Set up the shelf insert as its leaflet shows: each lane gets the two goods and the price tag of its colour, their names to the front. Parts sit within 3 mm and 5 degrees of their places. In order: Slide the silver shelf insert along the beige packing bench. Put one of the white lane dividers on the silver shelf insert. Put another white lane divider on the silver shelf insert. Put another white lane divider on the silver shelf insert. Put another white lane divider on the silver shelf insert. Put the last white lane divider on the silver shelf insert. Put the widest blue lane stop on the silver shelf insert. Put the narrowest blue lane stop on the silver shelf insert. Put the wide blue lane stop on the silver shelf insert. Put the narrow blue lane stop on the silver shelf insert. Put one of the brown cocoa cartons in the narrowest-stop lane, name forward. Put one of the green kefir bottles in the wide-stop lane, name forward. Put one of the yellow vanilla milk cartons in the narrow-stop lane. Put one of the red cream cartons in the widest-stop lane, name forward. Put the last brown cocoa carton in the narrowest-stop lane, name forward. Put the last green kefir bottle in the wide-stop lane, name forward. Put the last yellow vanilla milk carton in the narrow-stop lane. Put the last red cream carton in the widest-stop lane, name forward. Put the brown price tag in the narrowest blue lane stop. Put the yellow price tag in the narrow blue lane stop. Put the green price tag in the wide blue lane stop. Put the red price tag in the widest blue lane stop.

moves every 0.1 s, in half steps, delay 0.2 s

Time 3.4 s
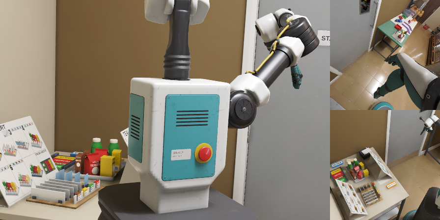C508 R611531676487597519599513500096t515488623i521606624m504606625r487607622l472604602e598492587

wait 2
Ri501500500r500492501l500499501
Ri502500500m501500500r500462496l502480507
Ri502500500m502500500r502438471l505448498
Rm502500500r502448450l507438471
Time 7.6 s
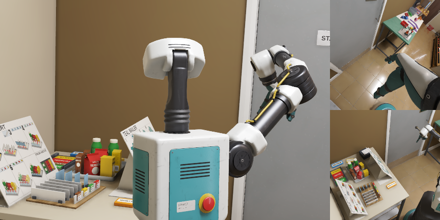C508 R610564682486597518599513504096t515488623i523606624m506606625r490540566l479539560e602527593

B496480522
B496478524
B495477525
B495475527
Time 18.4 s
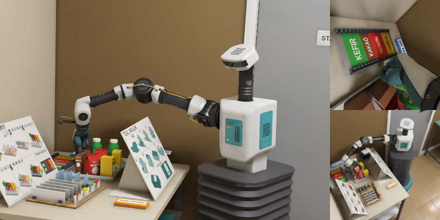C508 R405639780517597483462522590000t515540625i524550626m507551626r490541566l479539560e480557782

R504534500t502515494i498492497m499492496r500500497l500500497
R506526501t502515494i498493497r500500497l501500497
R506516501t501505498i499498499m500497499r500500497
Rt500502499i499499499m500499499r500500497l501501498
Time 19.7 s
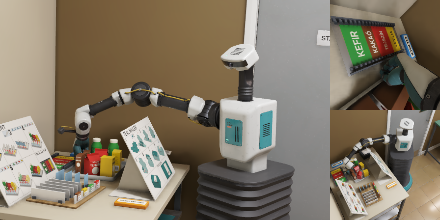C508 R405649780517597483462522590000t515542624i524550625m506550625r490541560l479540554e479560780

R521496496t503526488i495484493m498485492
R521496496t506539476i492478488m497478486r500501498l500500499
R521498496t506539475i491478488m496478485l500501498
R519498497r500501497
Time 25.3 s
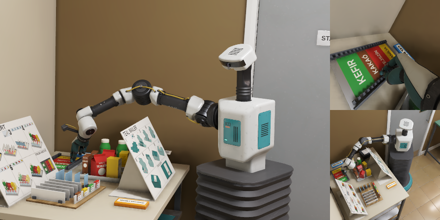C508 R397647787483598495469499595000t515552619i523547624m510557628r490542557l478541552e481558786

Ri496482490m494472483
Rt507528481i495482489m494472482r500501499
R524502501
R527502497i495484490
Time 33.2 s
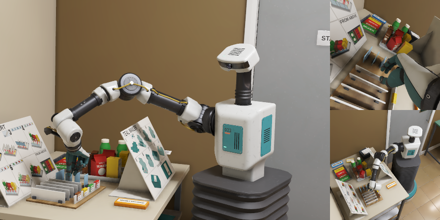C508 R414633688483598506529499596014t515532624i523561625m506561625r490540566l479539560e468545702

hold
hold
hold
R503498501
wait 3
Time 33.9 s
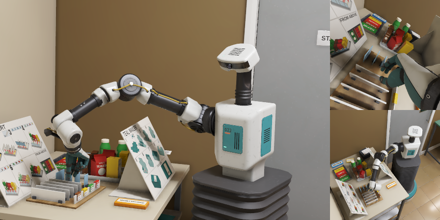C508 R413634688483598505529500596014t515532624i523561625m506561625r490540566l479539560e467546702

R502516499
R503534498
R503538498
R503530501
R504514502
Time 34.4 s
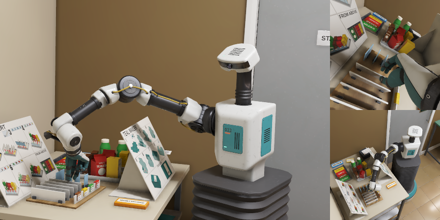C508 R413638687483598505529500596014t515532624i523561625m506561625r490540566l479539560e467548701

hold
R503496501
hold
Rt500505500i500495500m500495500
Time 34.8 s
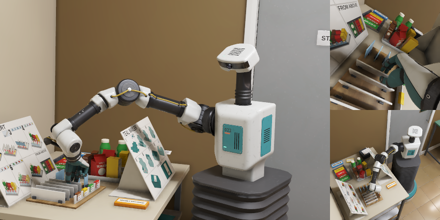C508 R413642687483598505529500596014t515532624i523561625m506561625r490540566l479539560e466550699

hold
Rt500505500i500495500m500495500
Rt500505500i500495500m500495500
Rt500504500i500495500m500495500
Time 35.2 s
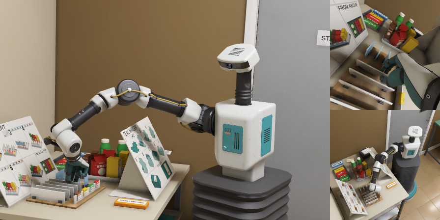C508 R413642687483598505529500596007t515536624i524557625m506558625r490540566l479539560e466550699

Rt500501500m500497500
Rt501509497i499496498m500497498r500500499l500500499
Rt502517493i498494497m499494496r500500497l500500497
Rt502523490i498491496m499492495
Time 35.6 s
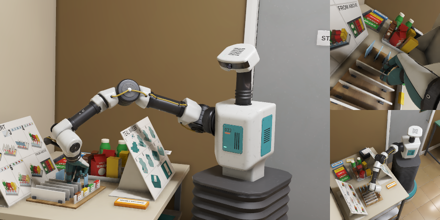C508 R413642687483598505529500596001t515537625i524553626m506554626r490540566l479539560e466550699

Rt502521491i498490496m499491495r500500497l501500497
Ri497489496m500490495r500500497
Ri497489495l501501498
Rr500500497l500500498
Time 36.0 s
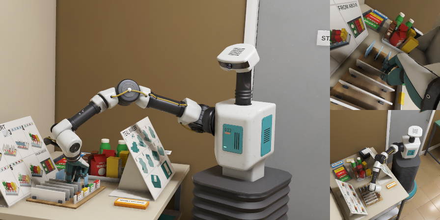C508 R413642687483598505529500596000t515540624i524554626m506554625r491540563l479539557e466550699

R503492501
R504472502r499500497l500500498
R502450506
R495430522503500501500
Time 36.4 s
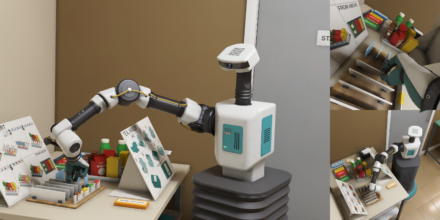C508 R413642687483598505529500596000t515540624i524554625m507554625r491540560l479539554e466550699

R490422540506502501500r500501499l500501499
R488428562506502501500
R489442583504504500500
R490464596503504498500r500501499l500501499
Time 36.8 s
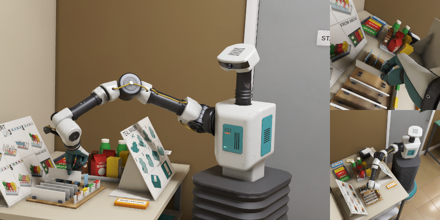C508 R412630692483598507529498596000t515540624i524553625m507554625r490540558l479540552e467544705

R492478602503506498500
R496486605503506498500
R499488603503506498500r500501499
R499490603505504497500
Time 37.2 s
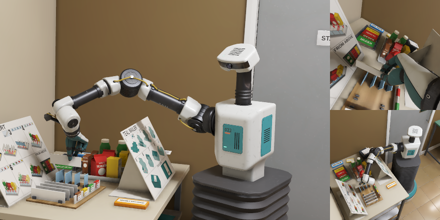C508 R409622711485598509532496595000t515540624i524553625m507554625r490541557l478541551e468543723

R496492605504504500500
R481502600503500501500r499501499
R466512595501496502500
R455520590501492502500
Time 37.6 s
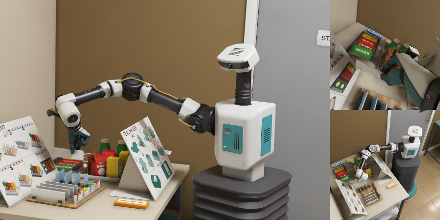C508 R407620733487598511535494594000t515540624i524553625m507554625r490542556l478542551e469549741

R452528585499488503500
R461536580500484504500
R471538570501484502500
R482538557501486502500
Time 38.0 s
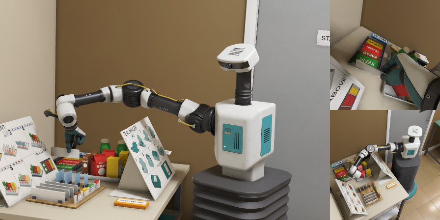C508 R398625752486599510530495595000t515540624i524553625m507554625r490542556l478542551e470557748

R489532543501488502500
R496518524
hold
hold
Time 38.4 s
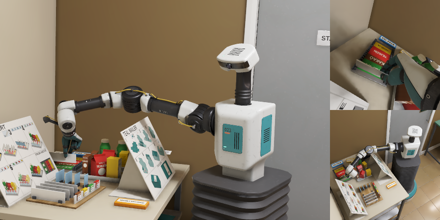C508 R392634764485598508520495598000t515540624i524553625m507554625r490542556l478542551e470564751

hold
R507496500
hold
R507498500
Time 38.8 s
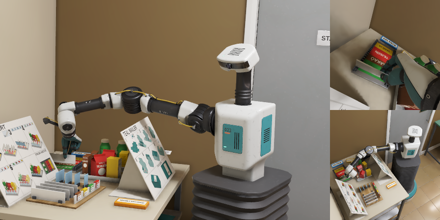C508 R392635765484598508519495598000t515540624i524553625m507554625r490542556l478542551e470564751

R507500500500502500500
R506504498
R507510500498502501500
R507514500
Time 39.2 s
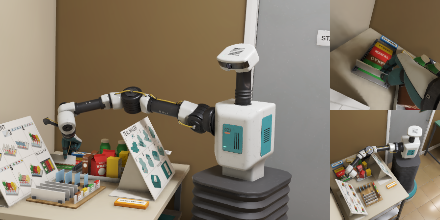C508 R392636765484598508520495598000t515540624i524553625m507554625r490542556l478542551e469564751

R507516500
R507514500t503520492i498490496m498489494r500501500
R504514500
R503510501
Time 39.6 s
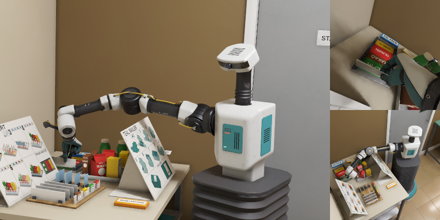C508 R392640765484598508521495598000t515540624i524553625m507554625r490542556l478542551e469565749

R503506501
hold
hold
R506490501500500500500
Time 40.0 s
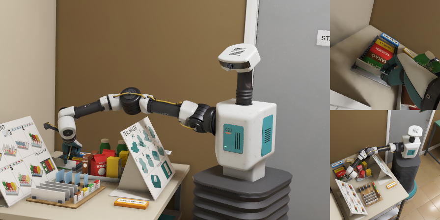C508 R392641765483598508521495598000t515540624i524553625m506554625r490543556l478542551e468565747

R506476501
R506468501
R506466498
R509468499
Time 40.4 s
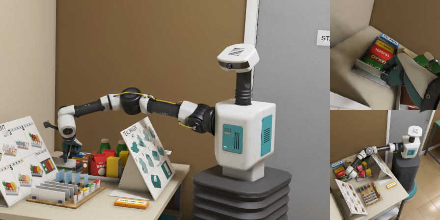C508 R392639765483598508521496598000t515540624i524553625m506554625r490543556l478542551e469565749

R509470499
R507480500
hold
hold
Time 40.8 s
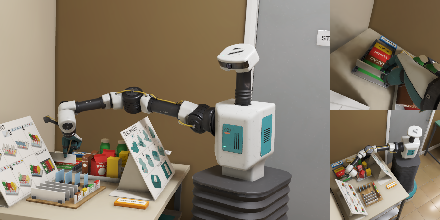C508 R392634765484598508521496598000t515540624i525553625m506554625r490543556l478542551e470564752

hold
R507494500
hold
R507500500
R504510500501498497500i497489496m500490495
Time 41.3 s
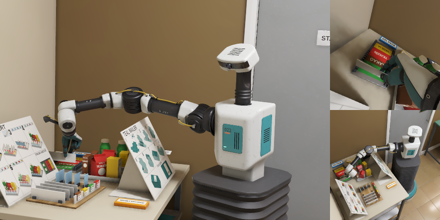C508 R392633765484598508521495598000t515540624i524553625m506554625r490543556l478542551e470564752

R504516500
R504516500
R507516500
R506514501
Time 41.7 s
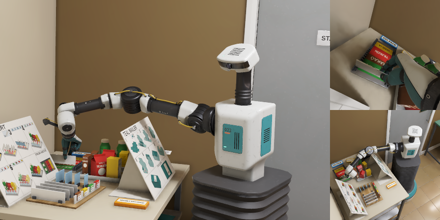C508 R392637765485599508520495598000t516540624i525553626m507554625r490543556l478542551e469564750

R507516500
R507514500
R506510501
R506502501
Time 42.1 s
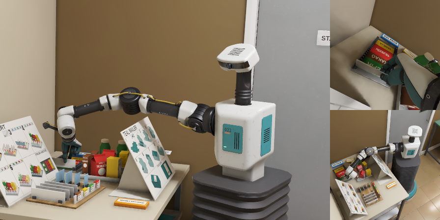C508 R392641765485598508520495598000t516540624i525553626m507554625r490543556l478542551e468565748

hold
hold
hold
hold
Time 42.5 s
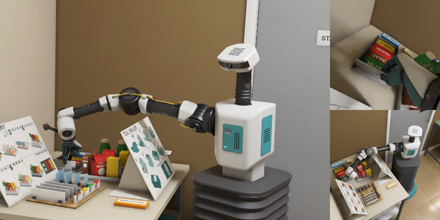C508 R392642765485598508520495598000t516540624i525553626m507553625r490543556l478542551e468565747

Rt502511497i498494498m499495498
Rt499500500i500499500m500499500
Rt500498500i500502500m500502500
Rt500496500i500504500m500504500
Rt500494499i501509499m500507499r500499502l500499501
Rt500494500i499507500m500506500r500497503l500499503
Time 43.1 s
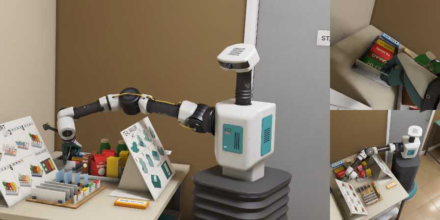C508 R392642765485598508520495598002t515537625i525555626m507555625r490543556l478542551e468565747

Rt500497500i499504500r500499505
Rr500499503l501498506
R506482498r500500502l501500503
R506462498501502502500r500499505l500501503
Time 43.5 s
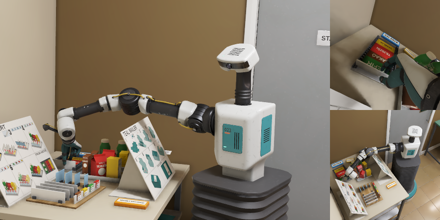C508 R392642765485598508520495598015t515532624i524562626m507561625r490541559l478541553e468565747

R511448481500508504500l500500502
R518450450504514510500m499500500r500500504
R523458424506518513500
R528470411504520514500l501500501
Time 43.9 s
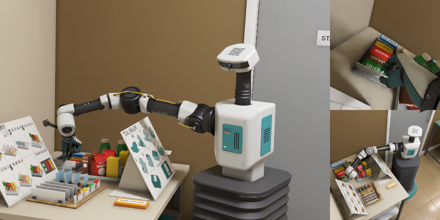C508 R392635762483598509524495597014t515532624i524562626m507562625r490540565l478540558e469562749

R533478407504518514500l501500501
R536482408502518515500
R537482410502516515500
R537482413502516515500
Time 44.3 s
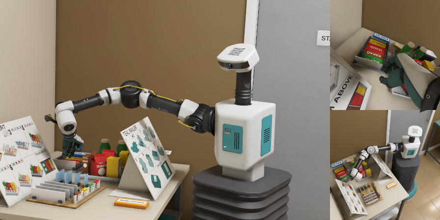C508 R397630746475596515536495593015t515532624i524562626m506562625r490541566l479540559e468556743

R534484419501514513500
R531486430500512512500
R524490452500508507500
R512492478
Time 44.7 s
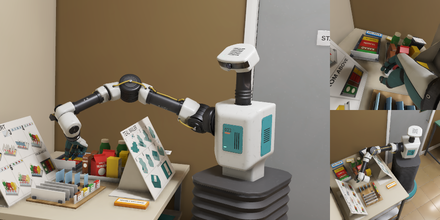C508 R404627728467592521547497588015t515532624i524562626m506562625r490541566l479539559e467548732

R505496497
hold
hold
B500500505
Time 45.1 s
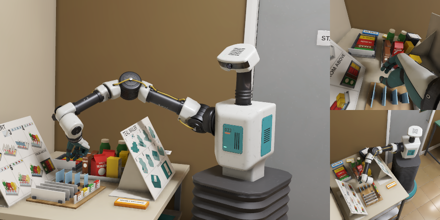C508 R406626721465591522550498587015t515532624i524562626m506562625r490541566l479539559e467546727

B500500519
B500499536
R502496499501500502500 B500499550
R502496499 B500499556
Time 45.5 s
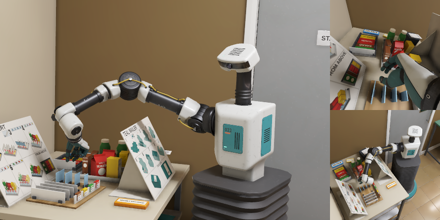C508 R406626718464591521548499588014t515532624i524562626m506562625r490541566l479539559e466546725

B500499554
B500500543
B500500525
hold
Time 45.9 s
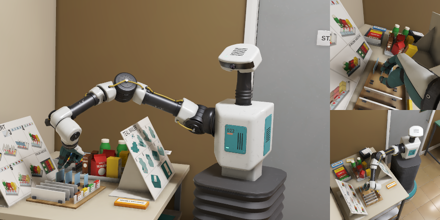C508 R404626689461591515533498594014t515532624i524562626m506562625r490541566l479539559e463546706

hold
hold
hold
hold
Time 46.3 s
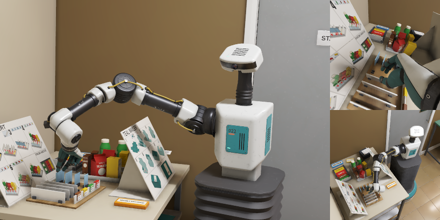C508 R404626681460591514529499596014t515532624i524562626m506562625r490541566l479539559e462546701

R507522500
R510548501498500501500
R508560502
R506554501
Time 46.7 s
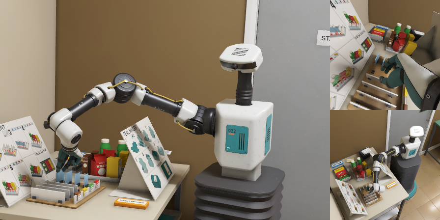C508 R405628681460591514529499596014t515532624i524562626m506562625r490541566l479539559e462547700

R504546500
R504534500
R506516501
hold
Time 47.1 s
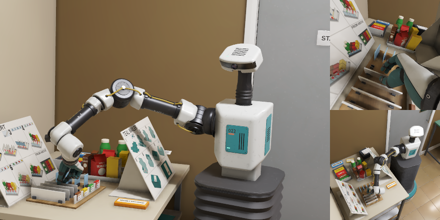C508 R405640681460591513529499596014t515532624i524562626m506562625r490541566l479539559e461551696

hold
hold
Rt500505500i500494500m500495500
hold
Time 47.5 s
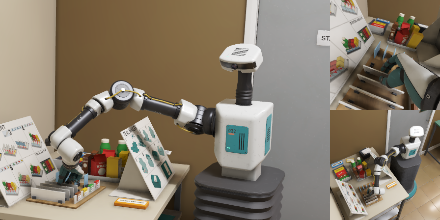C508 R406643681460591513529499596014t515532624i524562626m506562625r490541566l479539559e461553695

Rt500505500i500494500m500495500
Rt500505500i500494500m500495500
Ri500494500m500495500
Rt499500500i500498499m500495500
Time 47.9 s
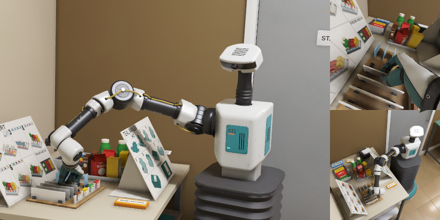C508 R406643681460591513529499596005t516537624i524556626m506557625r490541566l479539559e461553695

Rt500508497i498495498m500497498r500500499l500500499
Rt501517493i497492496m500495496r500500497l500500497
Rt503525490i498492496m499493495
R503496501i498493496r500500497l501500497
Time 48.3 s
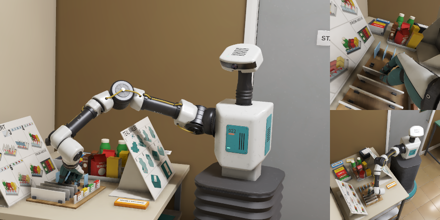C508 R406643681460591513529499596001t515536625i524551626m506553626r490541566l479539559e461552695

Ri498492496r500500497
Rt503522491i498492496l501501498
Ri499492496r500500497l500500498
R503492501
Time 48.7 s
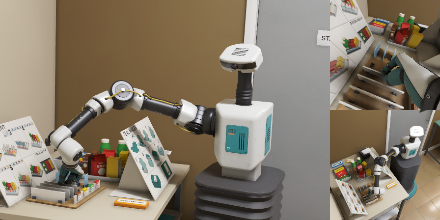C508 R406643681460591513529499596000t515538624i523551626m505552624r490540562l479540555e461553695

R503472501i498492496r500501497l500500498
R501446502500498500500
R490422504502494499500
R481408507503492498500i498493496r500501498l500501499
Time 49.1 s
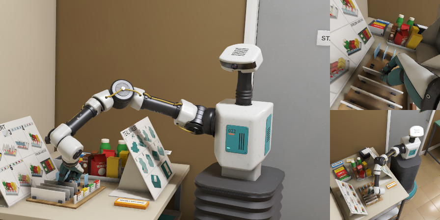C508 R405640681460591513529499596000t515538624i524551626m505552624r490541559l479540553e461552695

R473402510502490499500
R470402509498488501500
R471410511496490500500i498493496r499501499l500501499
R478426510494492502500
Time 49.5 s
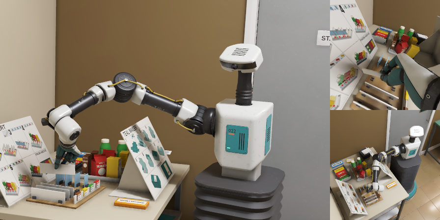C508 R401621682460591511523498597000t514538624i523550626m505553624r490542557l478541552e462546702

R488456508
hold
R503496501
hold
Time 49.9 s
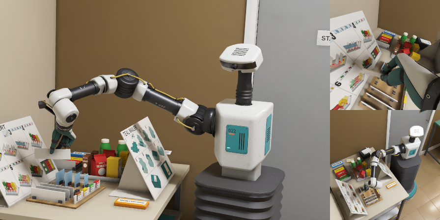C508 R396609684459591506518502598000t514538624i523550626m505553624r490543556l478542551e464542709

hold
hold
B500500496
B499500485
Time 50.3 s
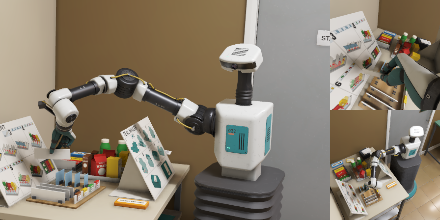C508 R396609683459591506518501598000t514538624i523550626m505553624r489543556l478542551e464542708

B499500468
B499500453
B498500441
B498500434
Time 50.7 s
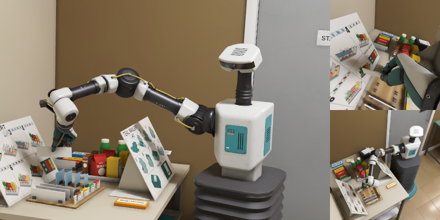C508 R396609696460591509525501597000t514538624i523550626m505553624r489543556l478542551e465542714

B498500431
Ri499493496m500494497 B498500434
B498500441
B499500451
